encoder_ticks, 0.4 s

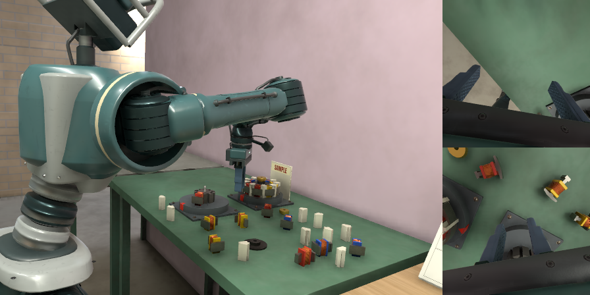R joints 100 14 -108 83 -78 77 -58, 492 -29 916, 1 -1 -100, -84 -55 0, 35. L joints 116 72 -117 107 -83 85 -113, 417 369 951, 0 -1 -100, 55 -83 1, 110. Torso joints 365. Base. Camera -286 -784 1206, 67 73 -16, 74 -67 5
3190,2209,825,2989,1156,2924,1394,35,3363,2867,719,3270,1102,3018,762,110,365,0,0,2048

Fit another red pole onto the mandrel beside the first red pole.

3144,2236,819,2838,1145,2927,1199,35,3363,2867,719,3269,1102,3018,762,110,365,0,0,2048
